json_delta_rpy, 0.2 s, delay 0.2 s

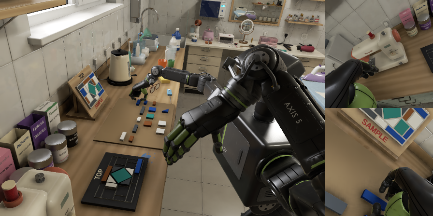R 322 -738 26, 0 1 -100, 95 -31 0, 11, tips 18 28 107, 18 66 108, 6 43 74, -10 40 66, -21 40 59. L 313 183 384, 0 0 -100, -100 0 0, 96, tips 15 12 123, 21 -106 124, 4 -106 125, -13 -107 122, -28 -104 102. Base. Camera 490 589 725, -21 -85 -48, -98 19 7

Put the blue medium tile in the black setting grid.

{"right": {"position": {"x": -0.3, "y": -0.3, "z": -6.2}}}
